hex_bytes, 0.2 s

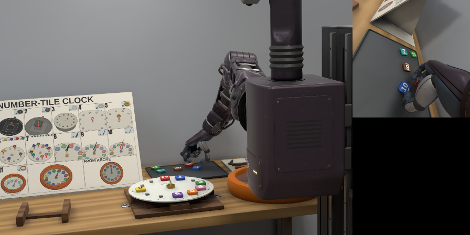R 44 474 1840, 0 100 0, -94 0 34, 18, tips 14 18 90, 14 61 92, 6 37 62, -8 34 55, -18 32 50. Base. Camera 1276, -1 17 99, 100 4 0

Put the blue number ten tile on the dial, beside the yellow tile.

81C7FD8BB80F7F17E5C56800800800800800800800800800800800800800800800800800800
